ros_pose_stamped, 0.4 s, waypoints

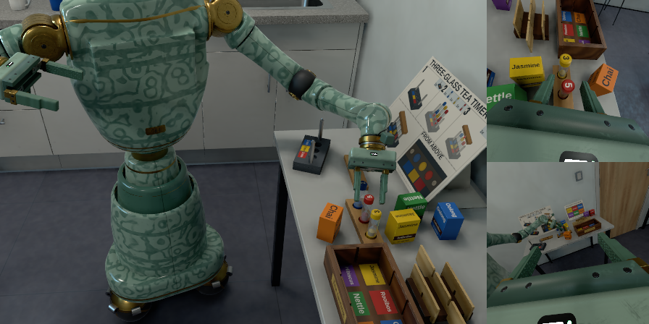R 416 -216 406, 47 86 -22, 87 -49 -5, 110. L 636 416 93, 64 -40 -65, -53 -85 0, 50. Base. Camera 1286 -210 808, -74 32 -59, 39 92 1
right_pose: {position: {x: 0.4158, y: -0.2158, z: 0.4059}, orientation: {x: -0.679, y: -0.382, z: -0.531, w: 0.332}}
right_gripper: {position: 0.1100}
left_pose: {position: {x: 0.6363, y: 0.4161, z: 0.0927}, orientation: {x: 0.875, y: -0.249, z: 0.400, w: 0.114}}
left_gripper: {position: 0.0498}
base: {forward: 0.0000, left: 0.0000, turn_left: 0.000}

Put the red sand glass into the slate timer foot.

right_pose: {position: {x: 0.4147, y: -0.2158, z: 0.4052}, orientation: {x: -0.680, y: -0.382, z: -0.531, w: 0.331}}
left_pose: {position: {x: 0.6363, y: 0.4161, z: 0.0927}, orientation: {x: 0.874, y: -0.250, z: 0.398, w: 0.119}}
left_gripper: {position: 0.0011}
base: {forward: -0.0002, left: 0.0003, turn_left: -0.001}
